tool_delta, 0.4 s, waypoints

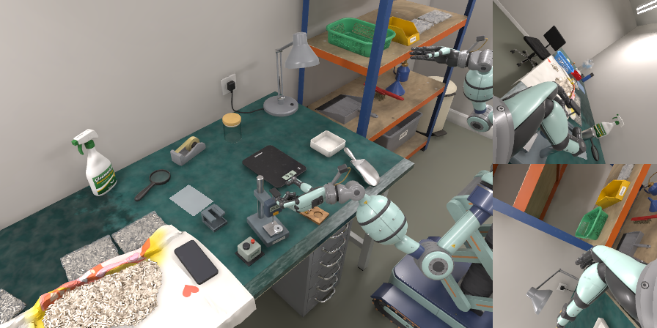R 641 696 1432, -100 -4 -7, -8 26 96, 96, tips 15 -12 123, 21 106 124, 4 106 125, -13 107 122. L 74 861 882, -81 6 58, 57 -14 81, 27, tips 16 -18 106, 16 -77 108, 6 -44 74, -10 -40 66. Camera 1072, -2 65 76, 100 4 0

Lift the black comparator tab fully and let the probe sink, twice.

R501500497500500500500 L488500499500500502497t501501500i502507498m500500500r500500499
